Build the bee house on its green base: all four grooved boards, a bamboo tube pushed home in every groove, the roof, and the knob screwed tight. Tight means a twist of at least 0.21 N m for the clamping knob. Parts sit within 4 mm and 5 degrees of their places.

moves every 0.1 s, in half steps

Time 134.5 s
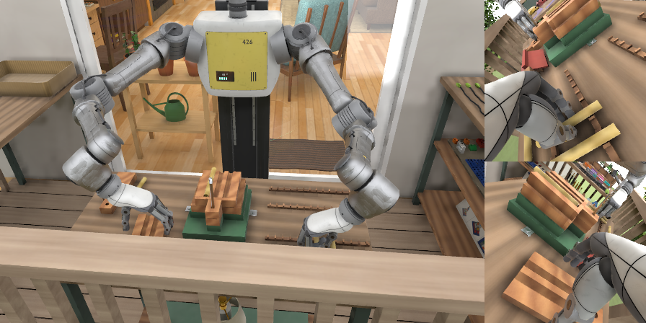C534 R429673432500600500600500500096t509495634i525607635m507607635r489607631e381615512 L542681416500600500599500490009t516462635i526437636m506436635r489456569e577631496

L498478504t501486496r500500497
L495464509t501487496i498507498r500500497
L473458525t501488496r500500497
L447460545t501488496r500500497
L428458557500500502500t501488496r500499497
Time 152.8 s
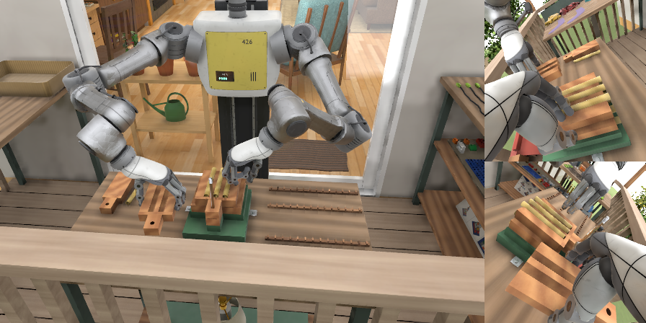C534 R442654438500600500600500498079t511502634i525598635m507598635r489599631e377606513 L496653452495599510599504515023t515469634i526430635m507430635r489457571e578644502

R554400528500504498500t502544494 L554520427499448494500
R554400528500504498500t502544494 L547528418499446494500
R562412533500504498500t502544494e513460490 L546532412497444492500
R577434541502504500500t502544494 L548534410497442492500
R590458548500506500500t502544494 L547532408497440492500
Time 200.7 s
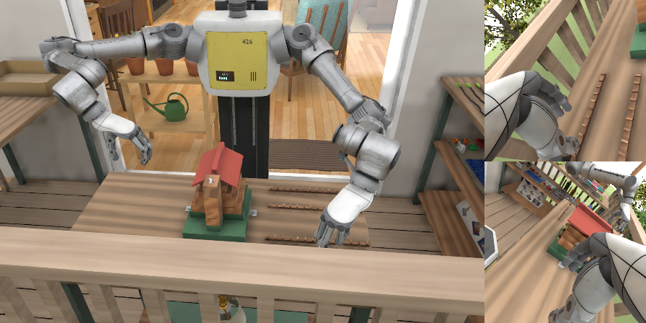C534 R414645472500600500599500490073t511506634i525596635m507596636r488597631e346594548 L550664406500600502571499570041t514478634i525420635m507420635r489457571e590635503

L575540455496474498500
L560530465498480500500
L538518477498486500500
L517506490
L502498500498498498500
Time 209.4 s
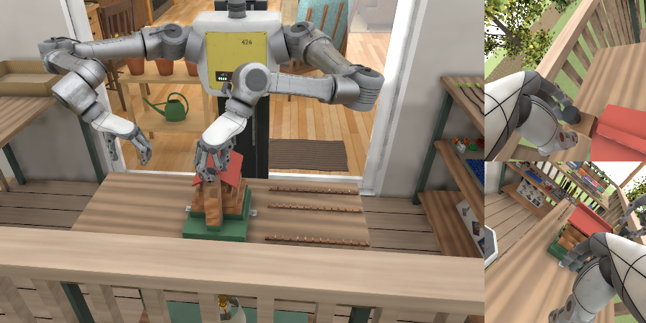C534 R413645472500600500599500490073t511506634i525596635m507596636r488597631e346594548 L478631435499600499572501570037t515472634i528414637m505423636r489453560e576602489

L453500560t499505500i498510498m500495500r500502505
L439500546i497511498
L449498510i499501500m502510498r500501506
L472496469i500498501m501503499r500501506
L505500443r500501505
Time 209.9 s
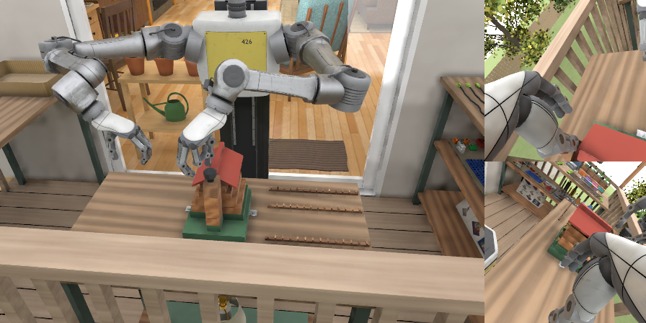C534 R413645473500600500599500490073t511506634i525596635m507596636r488597631e346594548 L467631438500600500572500569036t514476634i525424635m507423635r489455568e567602487

L535500439r500502504
L557496451i500499500
L569496468498498500500
L556500499t501492499r500500501e544504511
L530498535e537502510
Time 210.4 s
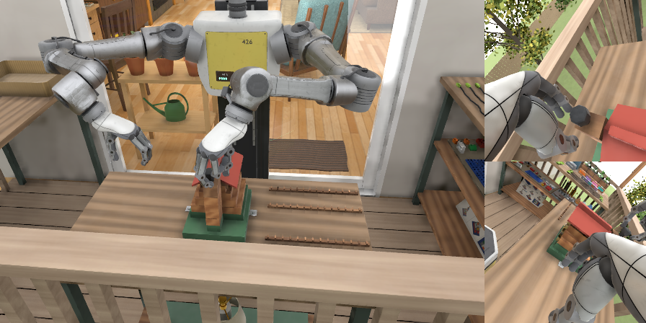C534 R414645472500600500599500490073t511506634i525596635m507596636r488597631e346594548 L480631430500600500572500570037t514476634i525422636m507423635r489457571e573602488

L499494561t500499500
L470496566t500501500
L445498561i501510499
L439498544i500513498m501508499
L450496506i500503499m500511498
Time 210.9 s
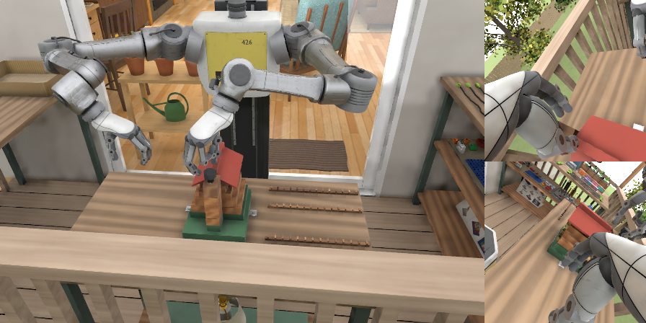C534 R413645473500600500599500490073t511506634i525596635m507596636r488597631e346594548 L470631442500600499572500570037t514476634i525424635m507422635r489457571e571602488

L474496469m500502500
L505500443i500498501
L533498440m500498500
L557496451m500499500
L567496470t501493500
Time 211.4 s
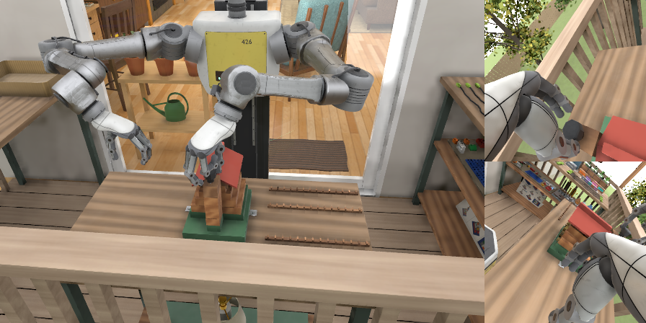C534 R413645473500600500599500490073t511506634i525596635m507596636r488597631e346594548 L475631430500600500572500570041t514480634i525423636m507422635r489457571e568601487

L557500501t501491500
L530498535t500497500
L499494559
L470494566t500501500
L447496561i501510499e473502493
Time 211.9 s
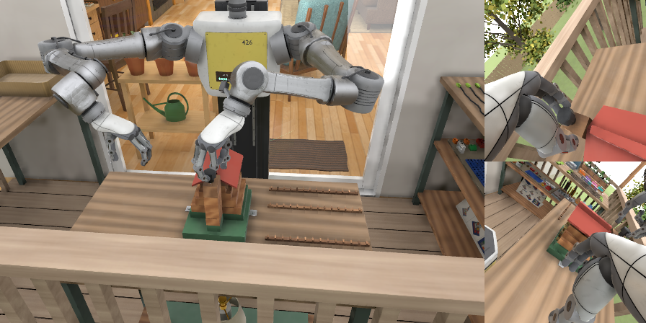C534 R413645472500600500599500490073t511506634i525596635m507596636r488597631e346594548 L476631438499600499571501570044t514476634i526418636m506412637r489457571e575603489

L440498541i500512498
L450498506i500503499m501511498
L474498469i500499500m500503500
L504498445m499500500
L533500442m500499501
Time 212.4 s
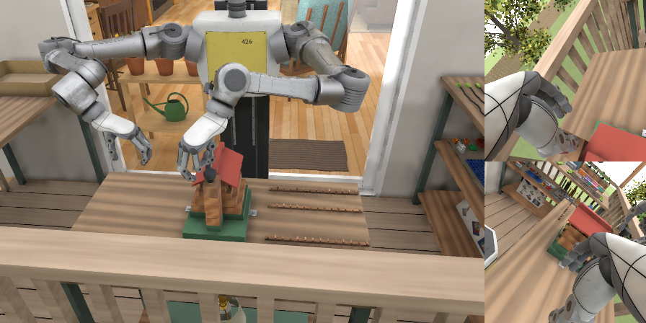C534 R413645472500600500599500490073t511506634i525596635m507596636r488597631e346594548 L469631434500600501572499570038t514477634i526423635m507423635r489457571e566601487

L557496451m500499500
L569496468
L556498499t501492499
L530498533t500498500
L499494559
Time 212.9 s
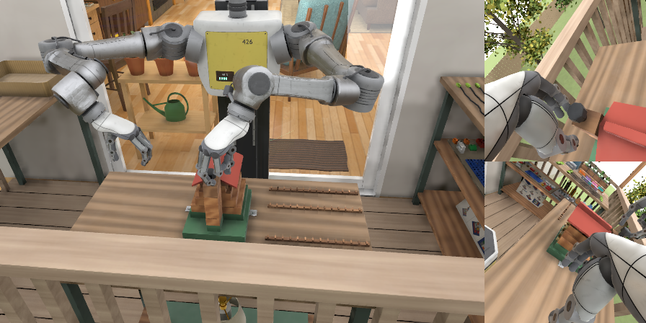C534 R414645472500600500599500490073t511506634i525596635m507596636r488597631e346594548 L480631432500600500572501570039t514476634i525418636m507423635r489457571e575602489

L470496566
L447498561i501510499
L438498542i500512499e452502488
L451498508i500503500m501511498e450498488
L474498471i500499500m500503499e461494491
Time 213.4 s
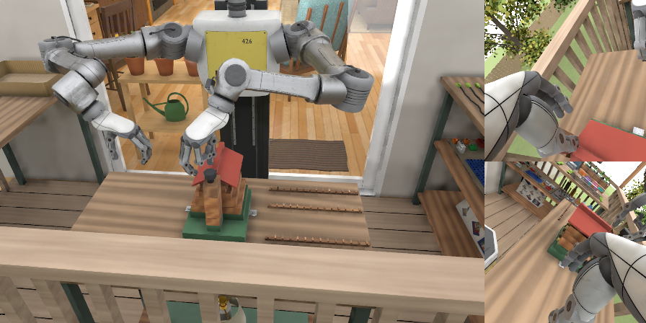C534 R413645473500600500599500490073t511506634i525596635m507596636r488597631e346594548 L468631440500600500572500570036t514476634i526424635m507423635r489457571e569602487

L506498445m499500500e477500495
L533498440m500499500e500504500
L557496451e521504504
L567496468t501494499
L556498499t501492499
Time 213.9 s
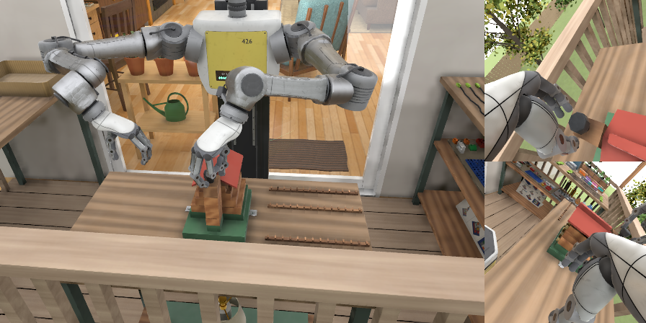C534 R414645473500600500599500490073t511506634i525596635m507596636r488597631e346594548 L478631429500600500572500570038t514477634i526422635m507423635r489457572e571601488

L530500535t500498499
L499496561
L470496566t500501500
L447498561i500510499
L438498542i499512499
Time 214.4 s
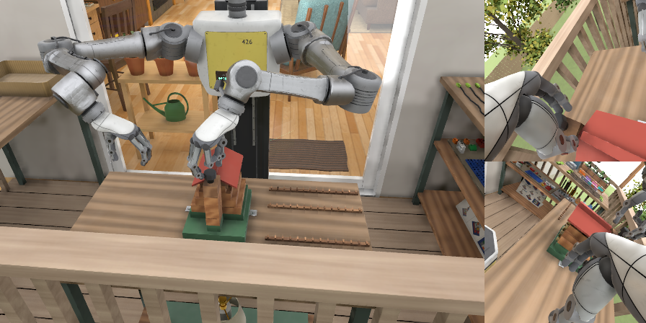C534 R413645472500600500599500490073t511506634i525596635m507596636r488597631e346594548 L472632441500600500572501570040t514476634i526422635m507419636r489457572e574602488

L450498506i499503500m500511498
L474496469i500500501m500502500
L506498445i500498500
L533498442
L557496451m500499500
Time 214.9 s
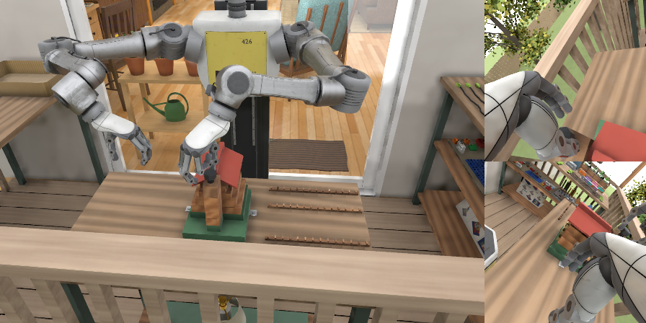C534 R413645473500600500599500490073t511506634i525596635m507596636r488597631e346594548 L471632432500600501572499570045t513484635i525423635m507423635r489457572e567602487

L567496468t501494500
L556500499t501492499e541502509
L530498535t500497500
L499494561t500499500
L470496566t500501500
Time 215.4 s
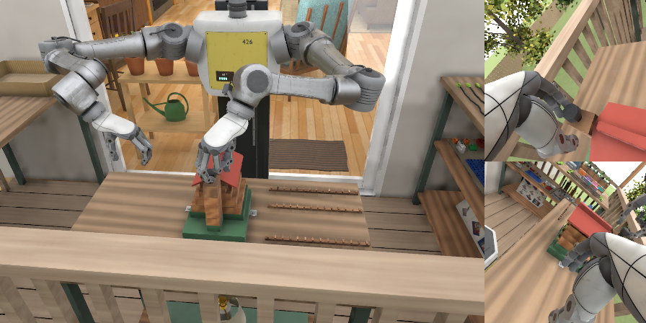C534 R414645472500600500599500490073t511506634i525596635m507596636r488597631e346594548 L479631435499600499571501570044t514475634i525412636m506419636r489457572e576602489

L447498561i501510499
L440498541i500512499m501509499
L450498506i500503500m501511498
L474498469i500499500m500503499
L504498445m500499500
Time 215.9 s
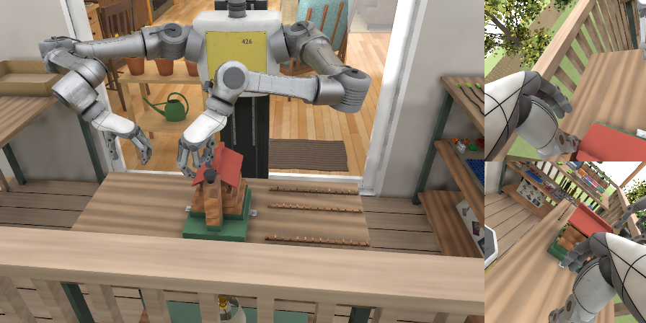C534 R413645473500600500599500490073t511506634i525596635m507596636r488597631e346594548 L467632437500600500572500570036t514476634i526423635m507424635r489457572e567602487

L533498442
L557496451
L557496471t501494500
L523498509t501492499
L496498533t500497500
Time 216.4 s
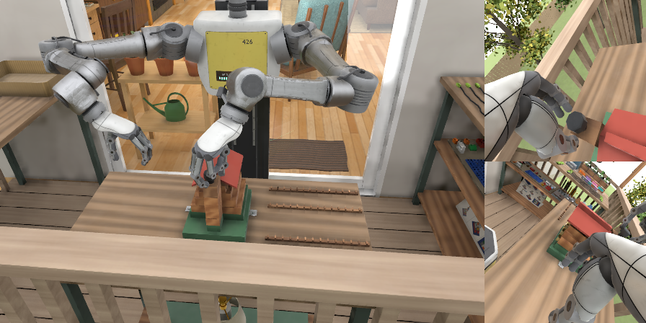C534 R414645472500600500599500490073t511506634i525596635m507596636r488597631e346594548 L476632431500600500572500570037t514476634i526422635m507422635r489457572e571602488

L489494529t500499500
Lt500501500
Lt500501500
hold
hold
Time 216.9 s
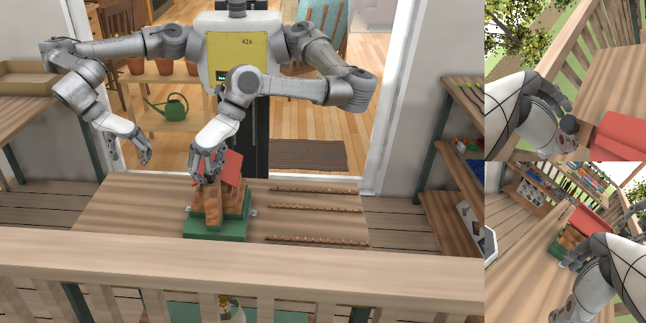C534 R414645472500600500599500490073t511506634i525596635m507596636r488597631e346594548 L475632433500600500572500570037t514476634i526422635m507422635r489457572e571602488

hold
L502498502
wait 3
L528496499500484500500e519500506
L544498501500468500500
L521496524500460500500
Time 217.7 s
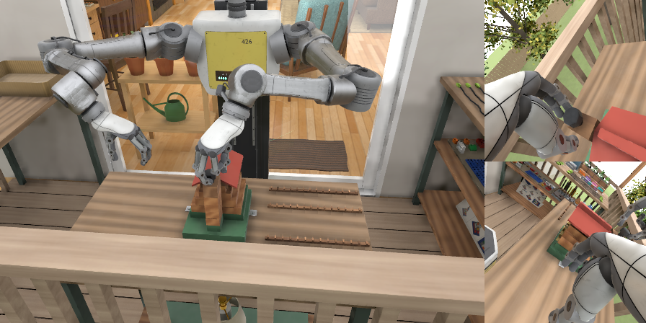C534 R413645472500600500599500490073t511506634i525596635m507596636r488597631e346594548 L479632433500600500564500577039t514476634i526419635m507422635r489457572e575602489

L478498549500460500500i499504500
L439498546500460500500i499508499
L420498526500462500500i499513499
L435498494502462498500m501511498
L469496461500460498500i500501500m500506499
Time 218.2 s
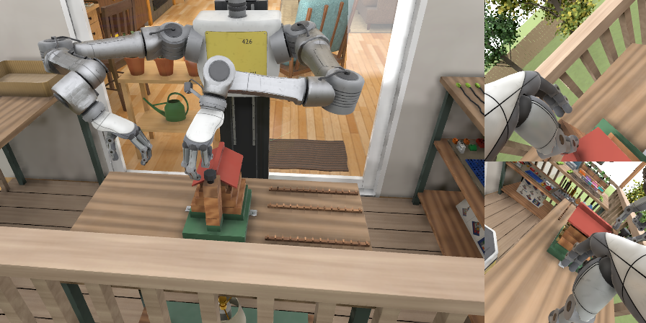C534 R413645473500600500599500490073t511506634i525596635m507596636r488597631e346594548 L467632438500600500533500595037t514476634i525425635m507422635r489457572e560602486

L518498448500460500500i501498500m500501500
L557500457500460500500e502500500
L577496485498460500500e529502503
L574494511498462500500e535506504
L533496520498476500500t501492499
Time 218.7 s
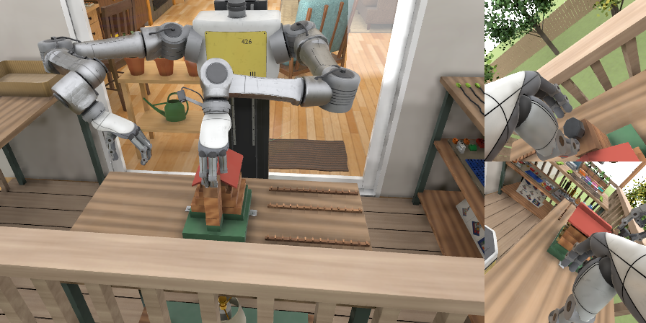C534 R413645473500600500599500490073t511506634i525596635m507596636r488597631e346594548 L478632431499600500497500600040t514479634i526423635m507423635r489457572e561601486

L482498520
L467498514t500499500
hold
L500496504500500500500
hold
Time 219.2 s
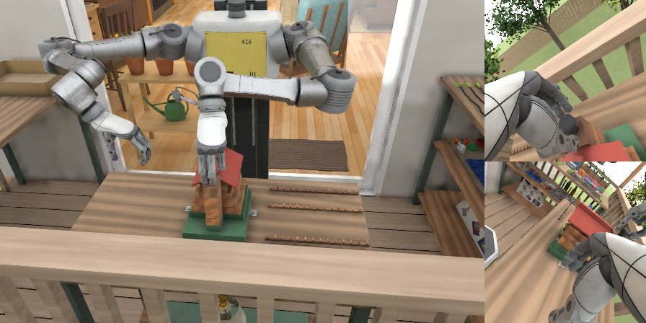C534 R413645473500600500599500490073t511506634i525596635m507596636r488597631e346594548 L475632433500600500493500600037t514476634i526423635m507423635r489457572e557601485

hold
hold
L502496502500494500500
L502496502500466500500
L502496502500434500500e441470495
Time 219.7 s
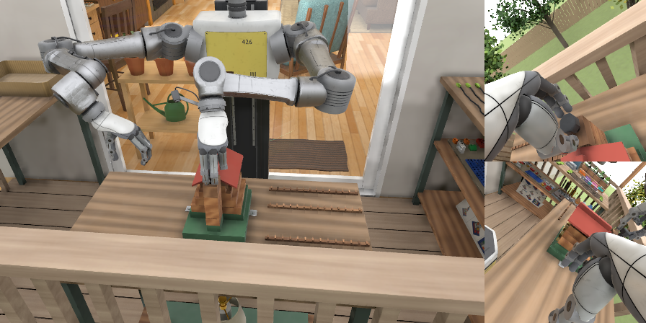C534 R414645473500600500599500490073t511506634i525596635m507596636r488597631e346594548 L475632433500600500484500599037t514476634i526423635m507423635r489457572e555601485

Re503508492 L500498504500418500500e429434498
L500496502500414500500e426414503
L502494504500414500500e414416508
L504494502500418498500e415428516
L504492502500448498500
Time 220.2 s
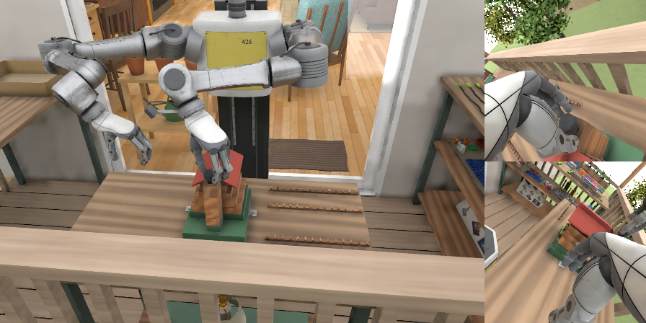C534 R413645473500600500599500490073t511506634i525596635m507596636r488597631e346594548 L475633433500600500421500562037t514476634i526423635m507423635r489457572e537582487

L502494502500480500500
hold
hold
L502496504t500499500m500501500e492498501
Lt501496500i500504500m500505500e494492503
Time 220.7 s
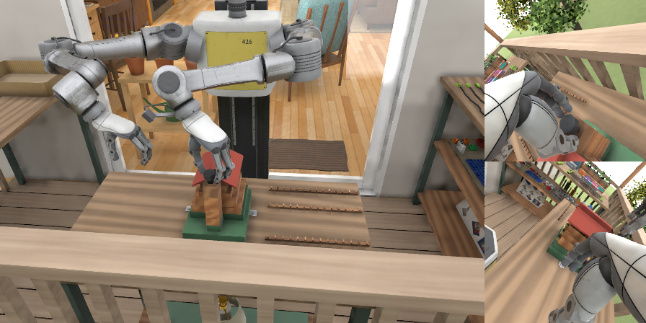C534 R414645472500600500599500490073t511506634i525596635m507596636r488597631e346594548 L475632433500600500416500554037t514476634i526423635m507423635r489457572e534580487

hold
Lt501496500m500505500
L504496502t501497500i500504500m500505500
Lt501497500m500505500
Lt500501500i500504500m500505500
Li500504500m500499500
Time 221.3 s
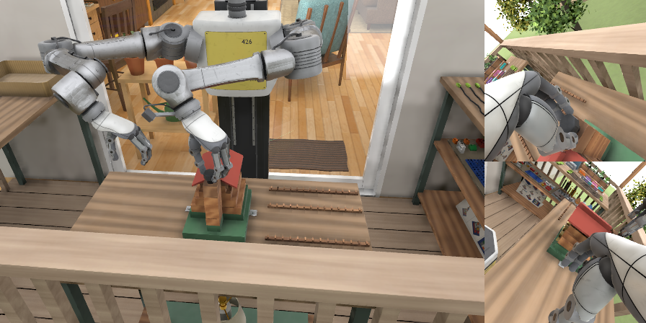C534 R413645473500600500599500490073t511506634i525596635m507596636r488597631e346594548 L475632433500600500416500555026t515473634i526430635m507431636r489457572e534578487

Li500504500m500499499
Lt501493499i499502500m500504499
Lt502478494i498508497m499512496r500500497
Lt502475493i498509497m499512496
L502498502500506500500t502473492i498512496m499513495r500500497e498494502
L502496502500542500500t502472491i498513496m500514494r500500497e529460505
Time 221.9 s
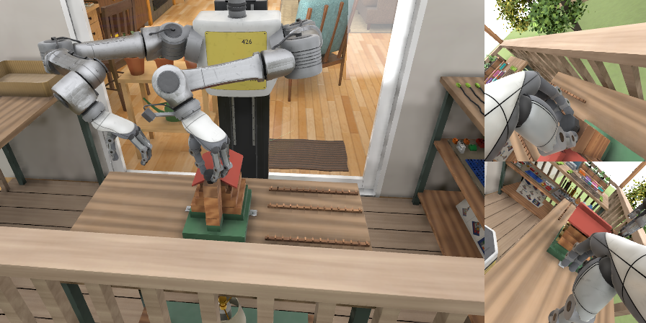C534 R413645473500600500599500490073t511506634i525596635m507596636r488597631e346594548 L475632433500600500417500556022t515470634i525431635m506432635r489457569e534577488

L502496502500580500500t502473491r500500497e565456502
L504498502500600502500t503469489i498515495m500516493r500500497
L504498502500604502500t503466486i498517494m499518492r500499497
L502498504500604502500t504462484i497519493m499519491r500499497
L502498504500606502500t504462484r500499497
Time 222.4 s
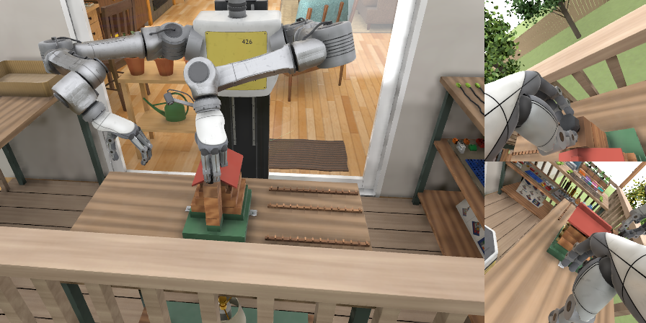C534 R414645473500600500599500490073t511506634i525596635m507596636r488597631e346594548 L475632433501600500484500599021t515469634i526431635m507432635r489456564e556572488

L502498504500606502500t503463484r500499497
L502498504500606502500t503463484
L502498504500606502500t503463484m499520490r500499498e557520509
L502498504500604502500t503464484r500498499
L504498503500602502500t503464484
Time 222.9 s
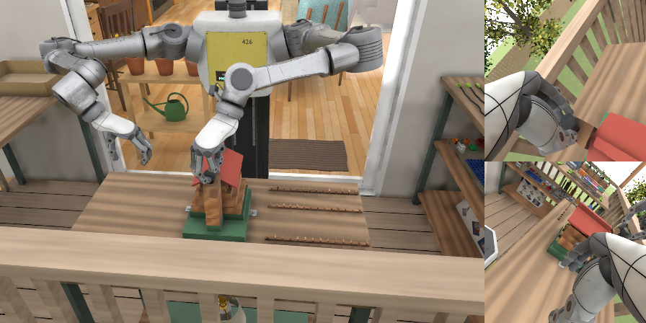C534 R413645472500600500599500490073t511506634i525596635m507596636r488597631e346594548 L475632433501600500570500571021t515469634i525431635m507432635r489454560e573576490

L504496503502600502500t503464484
L502496504502602502500t503464484
L502496504502600502500t503464484
L503496506500570502500t503464484
Lt502464484
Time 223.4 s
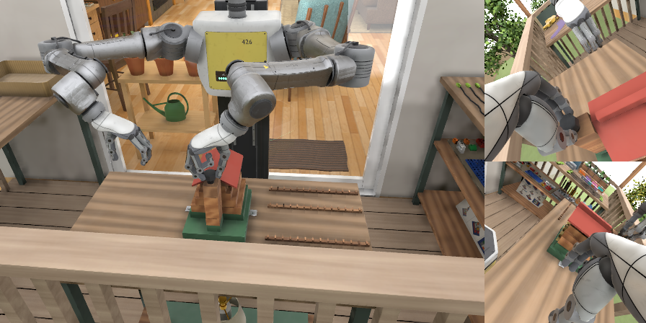C534 R413645472500600500599500490073t511506634i525596635m507596636r488597631e346594548 L475632433499600500600501498021t515469634i525431635m507432635r489453560e567585487

L505496505500506500500t502468487i498518493m499518491
Lt502464484i498520492m499520490
Lt502464485
L505496505502506498500t502464485i497519493
L504496504502542498500t502464485
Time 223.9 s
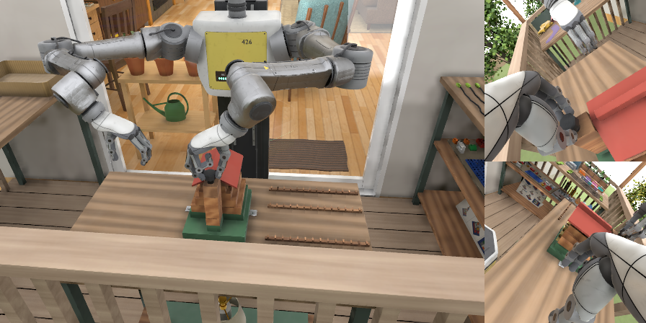C534 R413645472500600500599500490073t511506634i525596635m507596636r488597631e346594548 L475632433500600500600500494021t515469634i526431635m507432635r489453560e565586487

L504496503500580498500t502464485
L503496506500570500500t502464485
Lt502465485
Lt502464485
Lt502464485
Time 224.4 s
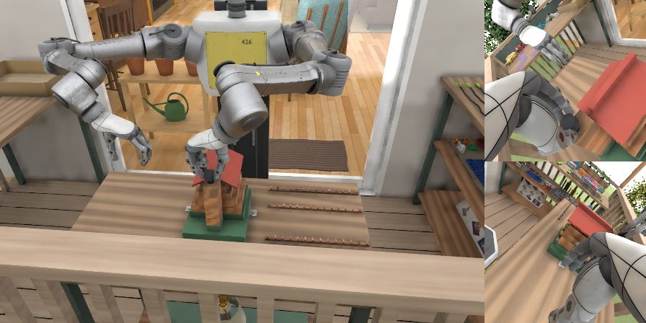C534 R413645472500600500599500490073t511506634i525596635m507596636r488597631e346594548 L475632433499600500589500455021t515469634i525431635m507432635r489453560e552588485

L505496505500504500500t502464485
L504496504500524498500t502464485
L504496504500548498500t501464485
L504496503498562498500t501465485
L504496503498556500500t501465485
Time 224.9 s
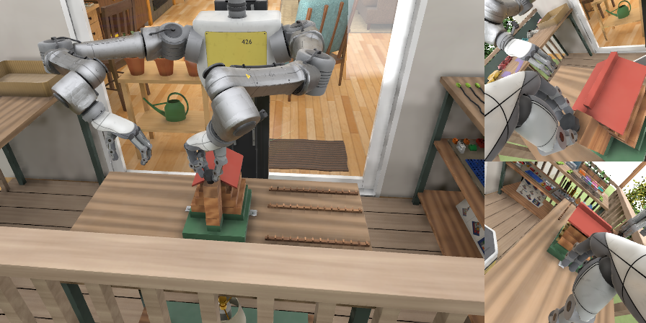C534 R413645473500600500599500490073t511506634i525596635m507596636r488597631e346594548 L474632433500600500574500433021t515469634i525430635m507432635r489453560e538588486

L505496505500534500500t501465485m498521490
Lt501465485
Lt501465485i498521492
Lt501465485m501519490
Lt500478493i499513496m501512495
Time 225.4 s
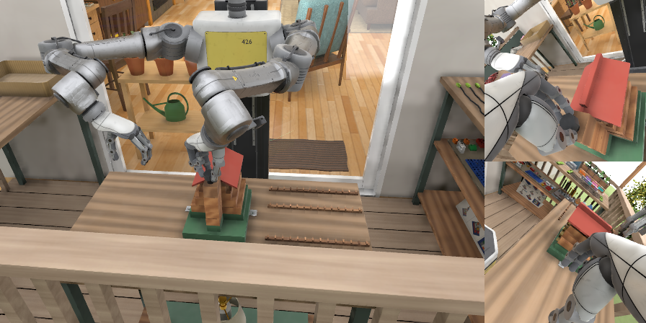C534 R414645473500600500599500490073t511506634i525596635m507596636r488597631e346594548 L475632433499600501563501423020t515468633i527430635m505433635r489453560e526586488

Lt500496499i498502499m500502499
Lt500501500i499499500m499500500
Li499499500
Lt500501500i499499500m500500499
Lm500499500
Lt499504500i499496500m500496500
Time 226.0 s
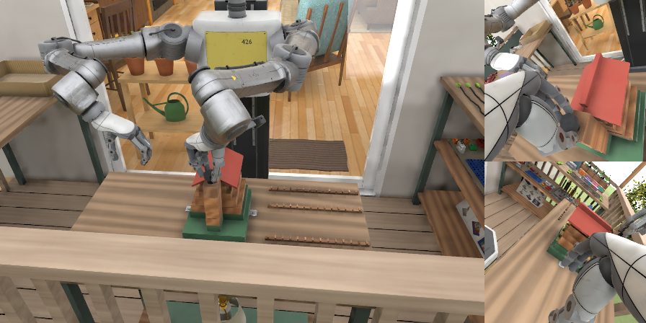C534 R413645473500600500599500490073t511506634i525596635m507596636r488597631e346594548 L475632433500600500563500423026t515471634i525427635m504430635r489453560e526585488

Lt499507500i500493500m501491500r500502504
Lt499505500i500493500m502492500r500501505
Li501497500m502496500r500501506
L505496505498490500500i501501500r500501506
L505496505498466500500r500501505e582510482
